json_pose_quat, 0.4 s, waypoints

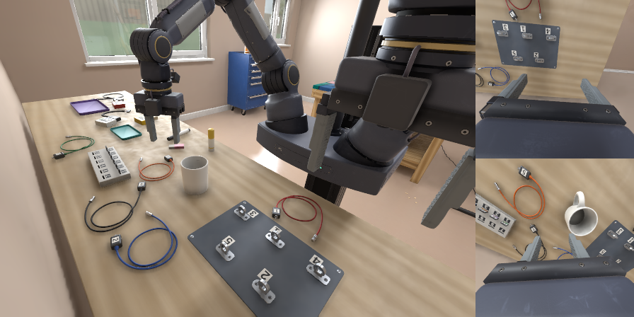R 519 -233 170, -1 1 -100, -62 78 1, 56. L 514 248 292, 0 0 -100, 0 100 0, 110. Base. Camera 751 281 426, -61 -60 -51, -72 69 5
{"right": {"position": [0.519, -0.233, 0.170], "rotation": [0.002, 0.328, -0.945, -0.004], "gripper": 0.056}, "left": {"position": [0.514, 0.248, 0.292], "rotation": [0.001, 0.000, -1.000, 0.000], "gripper": 0.110}, "base": [0.000, 0.000, 0.000]}

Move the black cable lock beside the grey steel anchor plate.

{"right": {"position": [0.591, -0.282, 0.074], "rotation": [-0.002, 0.495, -0.869, -0.002], "gripper": 0.044}}
